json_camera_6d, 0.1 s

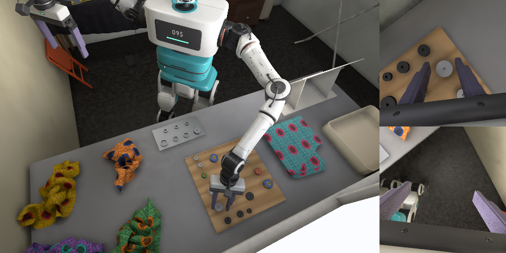R -466 -299 779, -5 52 85, -94 -31 14, 128. L 130 339 858, -9 82 57, -99 -12 1, 51. Base. Camera 954, 5 -52 -85
{"right": {"position": [-0.466, -0.299, 0.779], "rotation": [-0.338, 0.795, -0.504, -0.940, -0.311, 0.140], "gripper": 0.128}, "left": {"position": [0.130, 0.339, 0.858], "rotation": [-0.079, 0.566, -0.821, -0.993, -0.117, 0.015], "gripper": 0.051}, "base": [0.000, 0.000, 0.000]}

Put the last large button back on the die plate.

{"right": {"position": [-0.466, -0.299, 0.779], "rotation": [-0.338, 0.795, -0.503, -0.940, -0.311, 0.140], "gripper": 0.128}, "left": {"position": [0.129, 0.343, 0.864], "rotation": [-0.079, 0.565, -0.821, -0.993, -0.117, 0.015], "gripper": 0.051}, "base": [0.000, 0.000, 0.000]}
